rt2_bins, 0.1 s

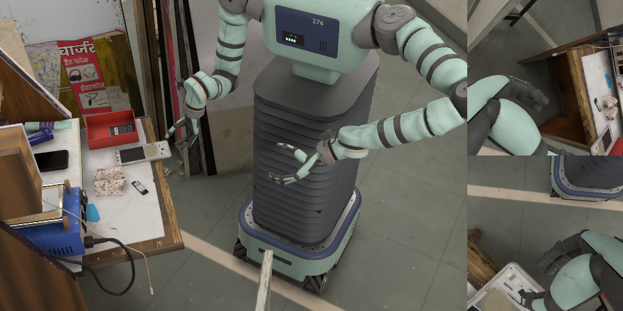R 403 -280 29, 59 -57 -57, -41 40 -82, 32, tips 13 17 105, 18 61 105, 3 61 105. L 429 72 126, 6 -100 -4, -65 -7 76, 66, tips 13 0 104, 18 -78 105, 3 -79 105. Camera 1336 476 1034, -64 -38 -67, -50 87 -1

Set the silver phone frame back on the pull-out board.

0 131 125 128 128 128 128 153 128 128 128 128 128 128 128 128 128 128 128 128 128 128 128 46 128 128 128 128 128 128 128 128 128
